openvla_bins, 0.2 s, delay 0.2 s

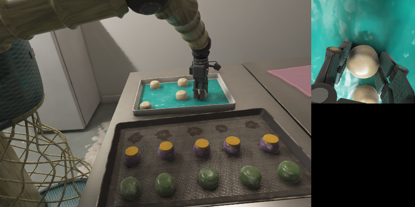R 215 -53 992, 11 86 49, -41 49 -77, 53. Base. Camera 496, -11 -86 -49

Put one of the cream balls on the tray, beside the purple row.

127 119 123 128 128 128 113 128 128 128
